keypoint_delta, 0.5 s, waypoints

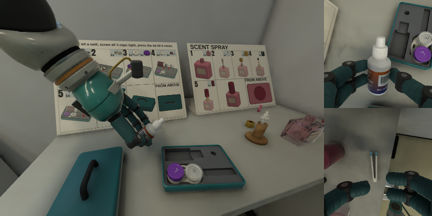R 525 171 204, 0 100 -1, 43 0 -91, 20, tips 0 -19 130, 12 18 131, -12 18 130. L -39 154 193, 50 84 22, 28 8 -96, 26, tips 0 22 145, 12 -20 146, -12 -21 146. Base. Head -14 26. Camera 218, 0 44 90, 100 0 0

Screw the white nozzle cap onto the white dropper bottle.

R500500500499500504502500495t500500500i500500500m500501500 L623463494366537486389538459t500487496i500511496m500510497 B500500500 E500499
